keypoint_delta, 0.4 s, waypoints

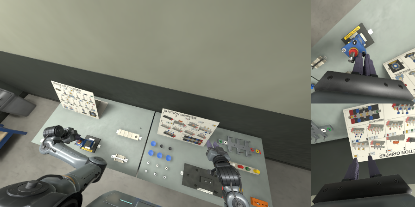R 342 678 57, 18 71 68, -97 0 25, 30. L -586 819 114, 0 100 0, -48 0 88, 9. Base. Head 15 64. Camera 992, 0 90 44, 100 0 0

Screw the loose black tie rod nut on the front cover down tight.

R500500500 L500500501491500511508500487 B500500500 E500500
